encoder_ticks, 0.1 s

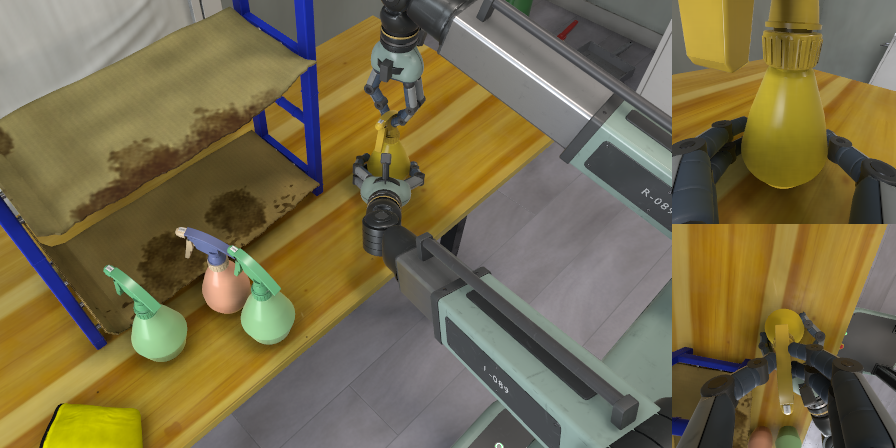R joints -5 103 205 0 -103 170, 659 -116 181, 1 0 -100, -97 -26 -1, 8, tips 0 -14 145, 12 12 146, -12 11 146. L joints -14 72 81 82 -34 -4, 661 -118 43, 61 -72 -34, -76 -65 0, 74, tips 0 48 145, 12 -44 146, -12 -43 146. Torso joints 522. Camera 140 487 874, 46 -41 -79, -68 -73 -2
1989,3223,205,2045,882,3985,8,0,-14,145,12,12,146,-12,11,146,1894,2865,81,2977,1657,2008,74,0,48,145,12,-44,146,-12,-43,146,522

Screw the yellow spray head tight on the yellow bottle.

1989,3224,205,2046,882,3986,0,0,11,132,12,-5,137,-12,-9,136,1893,2865,81,2977,1658,2009,60,0,35,145,12,-34,146,-12,-34,146,522
